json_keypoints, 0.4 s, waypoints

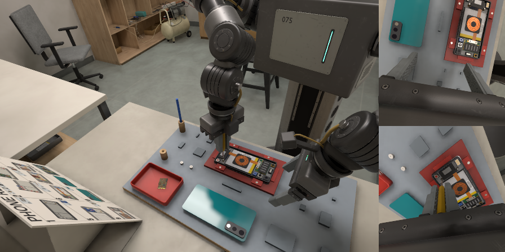R 524 12 91, 0 0 -100, -99 13 0, 13. L 526 198 100, 11 -45 -88, -96 -26 1, 94. Camera 849 308 552, -45 -61 -65, -74 66 -10
{"right": {"points": [524.1, 11.8, 211.3, 540.4, 10.2, 91.2, 507.2, 14.5, 91.3]}, "left": {"points": [512.6, 252.3, 206.5, 471.0, 182.9, 101.3, 580.6, 212.8, 99.6]}}

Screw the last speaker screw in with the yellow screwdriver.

{"right": {"points": [526.7, 13.4, 211.3, 532.2, 21.3, 91.3, 519.9, 5.6, 91.3]}, "left": {"points": [513.0, 252.4, 206.6, 471.5, 182.9, 101.4, 581.0, 212.8, 99.7]}}
